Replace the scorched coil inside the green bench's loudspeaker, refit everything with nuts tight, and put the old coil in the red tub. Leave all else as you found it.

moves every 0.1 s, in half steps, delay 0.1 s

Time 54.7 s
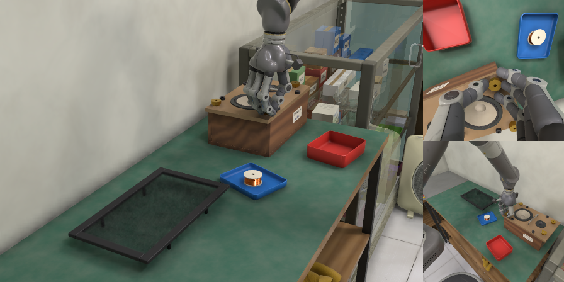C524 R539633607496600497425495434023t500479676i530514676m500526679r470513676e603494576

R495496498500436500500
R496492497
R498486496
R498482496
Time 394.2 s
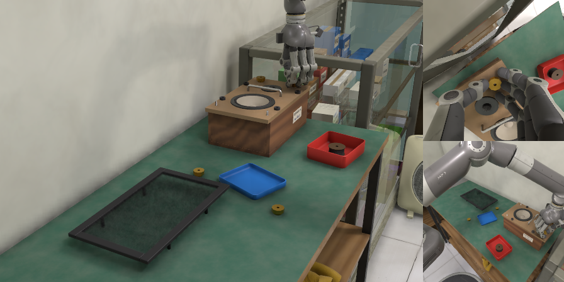C524 R566633667503600494539493408024t500478676i530517677m500526679r470515677e583523584

R503486496506466503500t500498500i500503500m500502500r500503500
R502488495505434502500t500496499i500504500m500503499r500504500e520468498
R501498497503404501500t500495499i500506500m500504499r500506500
R500502500500392500500t500494500i500507501m500502500r500508501
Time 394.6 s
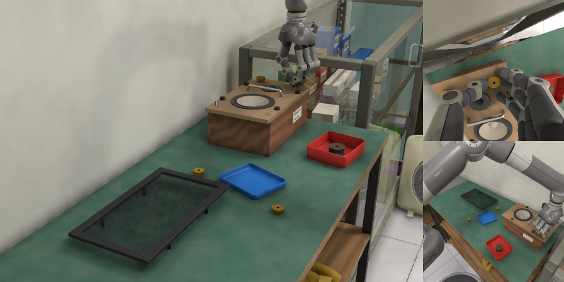C524 R566631666502600498571497429029t500476676i530519677m500528679r470518677e585517583

R499500498499392498500i500506501m500499500r500507501
R498498496500392500500i500504501r500505501
R501500497500390500500
R502500499500392500500r500502500
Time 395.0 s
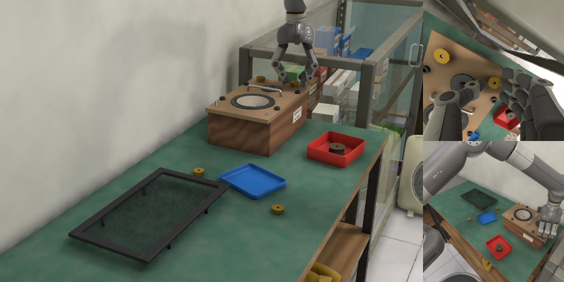C524 R566631666503600501600496505034t500471676i530526678m500528678r470525678e591513585

R501500497498392501500i500501500m500499500
R501498497498392501500r500501500
R504500498500392500500
R502500499500392500500e543486520
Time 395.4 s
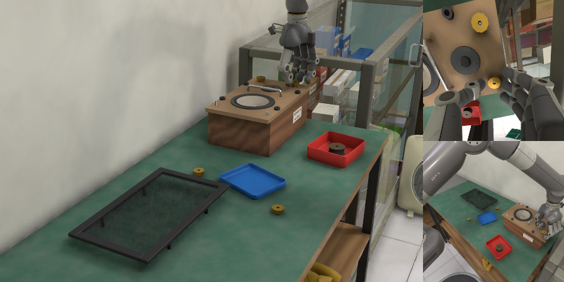C524 R566631666502600503564497577033t500471676i530527678m500527678r470527678e598509588

R502498499500390500500
R503500501500390500500
R502500499500392500500
R502500499500392500500
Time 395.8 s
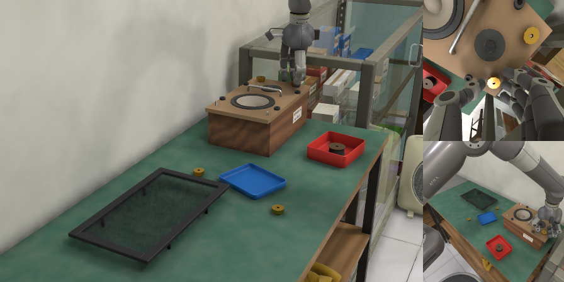C524 R567631666500600504485496599033t500471676i530527678m500527678r470527678e607506593

R503498501498392501500
R504500503498394501500
R502500504500396500500
R499500503500396500500
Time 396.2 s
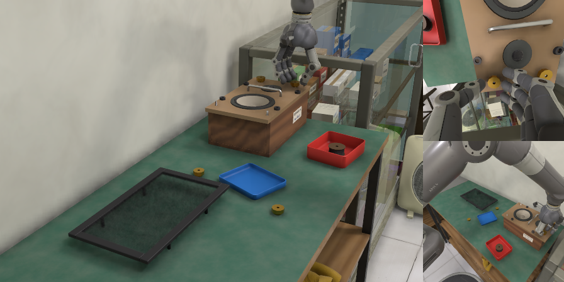C524 R567631666497600502417496556033t500471676i530527678m500527678r470527678e616507597

R500500500500396500500
R500502500500396500500
R501500502500398500500
R499500503500398500500e531520524
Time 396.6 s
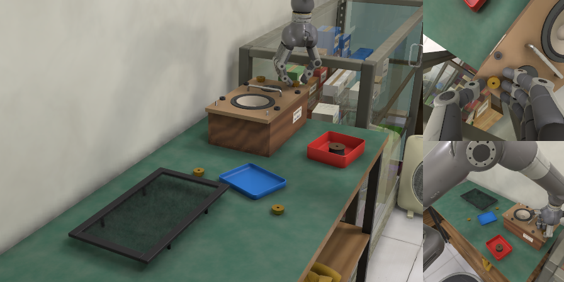C524 R567631666496600499402496481033t500471676i530527678m500527678r470527678e622509602

R498500501500396500500
R501506502500414500500e522520520
R498512501500442500500
R500512500500468500500
